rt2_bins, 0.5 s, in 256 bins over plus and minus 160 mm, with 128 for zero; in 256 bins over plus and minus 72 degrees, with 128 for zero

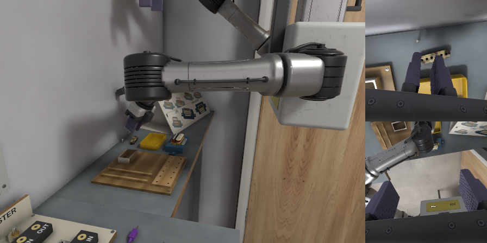R 500 30 487, 0 0 -100, 0 -100 0, 94. L 579 29 70, 47 -7 -88, -29 -96 -7, 18. Base. Camera 211 849 381, 20 -93 -31, -97 -22 3

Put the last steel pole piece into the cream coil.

0 128 128 128 128 128 128 0 153 136 110 120 121 152 206 128 128 128
